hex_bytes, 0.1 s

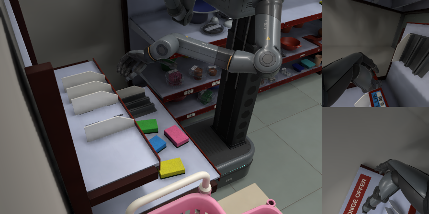R -184 344 1162, -33 -15 -93, -93 20 29, 96, tips 17 -13 122, 29 106 124, 6 107 125, -18 107 121. L -134 680 990, -63 71 -31, 42 -2 -91, 21, tips 16 -28 123, 25 -65 125, 6 -65 124, -14 -66 121. Camera 898, 0 65 76, 100 0 0

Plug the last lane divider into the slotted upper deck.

8008008008008008000008008008008008008008008008008008008008BF7348447F48027E0C81800800800800800800800800800800800800
